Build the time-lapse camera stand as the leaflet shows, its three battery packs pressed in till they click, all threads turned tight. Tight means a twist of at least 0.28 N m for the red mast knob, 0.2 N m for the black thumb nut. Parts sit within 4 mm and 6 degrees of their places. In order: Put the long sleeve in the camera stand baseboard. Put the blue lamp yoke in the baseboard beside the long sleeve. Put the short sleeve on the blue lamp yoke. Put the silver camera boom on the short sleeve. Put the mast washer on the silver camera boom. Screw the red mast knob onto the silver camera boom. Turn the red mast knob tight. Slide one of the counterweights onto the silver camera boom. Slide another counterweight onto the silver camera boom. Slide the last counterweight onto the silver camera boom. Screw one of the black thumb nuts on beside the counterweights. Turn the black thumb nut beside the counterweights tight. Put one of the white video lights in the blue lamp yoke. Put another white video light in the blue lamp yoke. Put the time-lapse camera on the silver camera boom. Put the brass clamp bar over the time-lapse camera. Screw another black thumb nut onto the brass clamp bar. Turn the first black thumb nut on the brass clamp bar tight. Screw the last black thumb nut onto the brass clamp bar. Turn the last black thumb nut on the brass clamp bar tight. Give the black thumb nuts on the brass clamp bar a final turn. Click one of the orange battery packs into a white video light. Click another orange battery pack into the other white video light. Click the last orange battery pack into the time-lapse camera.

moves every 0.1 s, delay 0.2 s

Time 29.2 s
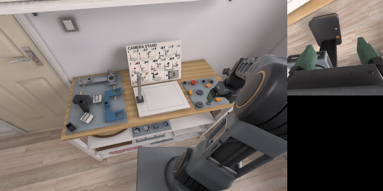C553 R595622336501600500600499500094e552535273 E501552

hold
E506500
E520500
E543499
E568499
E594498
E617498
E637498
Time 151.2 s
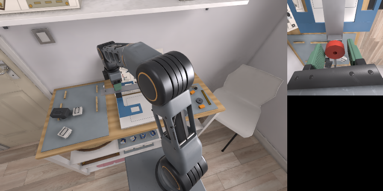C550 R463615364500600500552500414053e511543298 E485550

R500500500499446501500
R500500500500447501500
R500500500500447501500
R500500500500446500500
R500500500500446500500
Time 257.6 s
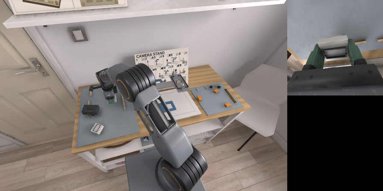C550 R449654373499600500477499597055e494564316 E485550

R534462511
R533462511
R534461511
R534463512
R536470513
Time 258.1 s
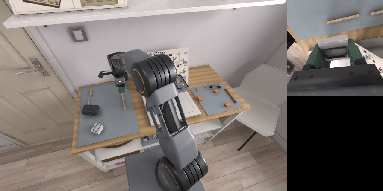C550 R467633379499600500477499597055e507552311 E485550

R538479513500500500500
R543492514
R546502516
R547509517
R548511516
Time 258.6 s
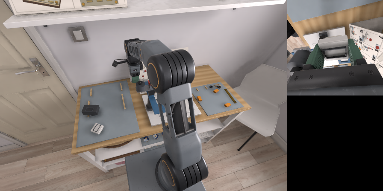C550 R489622387499600500477499597055e517548310 E485550

R549511516501500500500
R548511516
R542512515
R535513512
R523512508
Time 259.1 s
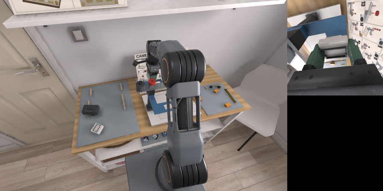C550 R515628395499600501477499597055e526550315 E485550

R512509504
R504505501
hold
R500500500
hold
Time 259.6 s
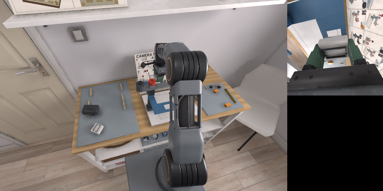C550 R524633399499600501477499597055e530553319 E485550

R500500500
R500503500
R500507500500499500500
R499512500499498500500
R499514500
R500513501
R500510500
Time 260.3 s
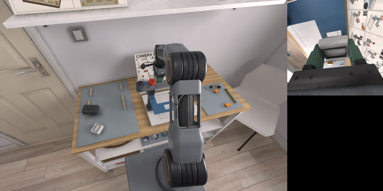C550 R524636399499600500476499597055e529554320 E485550

R500506500
R500503500
hold
R500501500
hold
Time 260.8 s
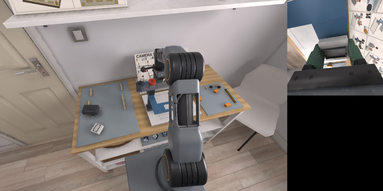C550 R523641399499600500475500597055e529555322 E485550

hold
R500500500
R500501500
R500502500
R500503500
R500503500
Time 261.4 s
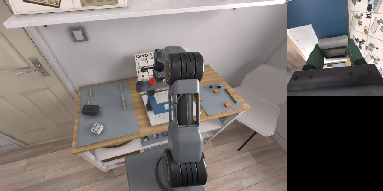C550 R523641399499600500475500597055e529555322 E485550

hold
hold
R500501500500499500512
hold
R500501500500500500500
hold
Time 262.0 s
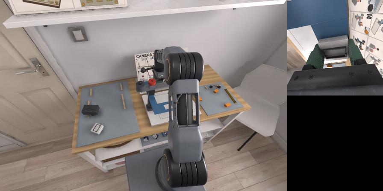C550 R523642399499600500475500597055e529556322 E485550

hold
hold
R500499500
R500494500
R500488500
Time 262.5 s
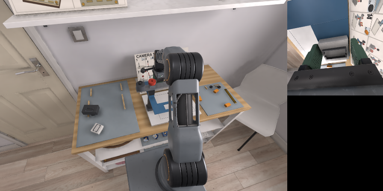C550 R523642399499600500475500597067e529556322 E485550

R500478498
R500468496500501500500
R500459490500502500500
R500455484500503500500
R500453480500504500500
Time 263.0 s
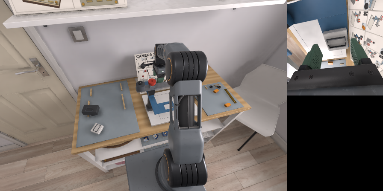C550 R523631397499600500476500597067e529552319 E485550

R500452478499505500500
R501451477499505500500
R500452477499505500500
R495459475499505500500
R487467472500504500500
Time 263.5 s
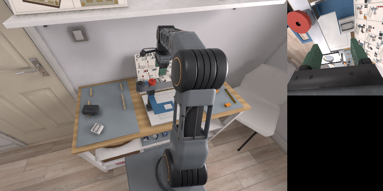C550 R524605386499600500484499599067e530542304 E485550

R478479468500504499500
R470490465499505499500
R464497464499505500500
R462499463499505501500
R462500462500505500500
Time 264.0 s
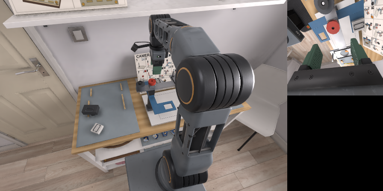C550 R513592369500600500493500600067e530536287 E485550

R461501462500505500500
R461501462499504500500
R462500462499504500500
R461500462499505501500
R461501462499505501500
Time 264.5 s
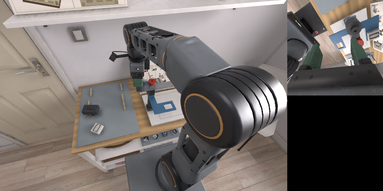C550 R492592348500600500501500600067e530534274 E485550

R462503465499505500500
R463508469500505500500
R465518478500505501500
R468529487499505501500
R470540496499505500500
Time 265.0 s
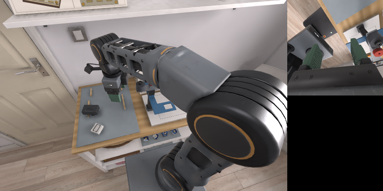C550 R472594330500600501511499599067e532534270 E485550

R470545500500505500500
R471547502500504501500
R472547502500504501500
R472547503500505500500
R472547503500505500500
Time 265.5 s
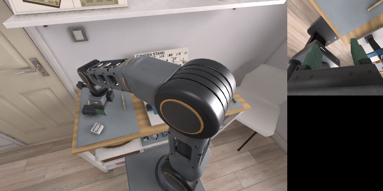C550 R456616328500600500519500598067e520536278 E485550

R472548503500505501500
R472547502500505501500
R472547502500505501500
R472547503500505501500
R473545503500504500500
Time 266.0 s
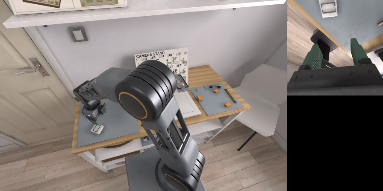C550 R441642329500600500528500596067e502543289 E485550

R475541503500504500500
R481532502501503501500
R488521501501502501500
R494510501
hold
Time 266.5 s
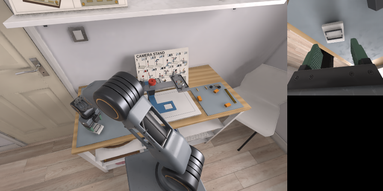C550 R429662330500600500535500594067e485557296 E485550

hold
hold
R501505500500500500505
R501512500
R500519500
R500524500
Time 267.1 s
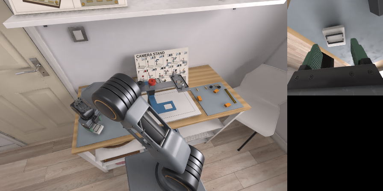C550 R428664330500600500535500594067e483559297 E485550

R500523499
R501519499
R500512500
R500506500
R500502500
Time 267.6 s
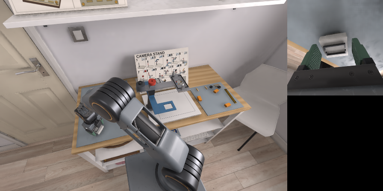C550 R428676330500600500535500594072e479565300 E485550

hold
hold
hold
R500500500499500500460
R500500500499500500460
R500500500500500500460
